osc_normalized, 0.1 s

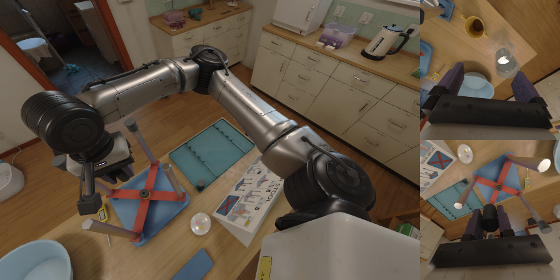R 442 -133 458, 0 0 -100, 65 76 0, 29. L 360 330 310, 0 0 -100, 0 100 0, 94. Base. Camera 188 -67 809, 22 -54 -81, -92 -38 0

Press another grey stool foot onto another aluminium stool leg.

[0.041, 0.133, -0.001, 0.000, 0.000, 0.000, 0.56, 0.000, 0.000, 0.000, 0.000, 0.000, 0.000, -1.00, 0.000, 0.000, 0.000]
